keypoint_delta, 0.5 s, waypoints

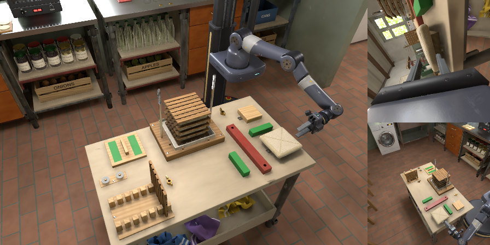R 595 992 950, -86 25 -45, 22 97 12, 40. Base. Camera 1055, 1 70 71, 100 -1 0

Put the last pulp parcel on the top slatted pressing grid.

R458518482500497500499497499
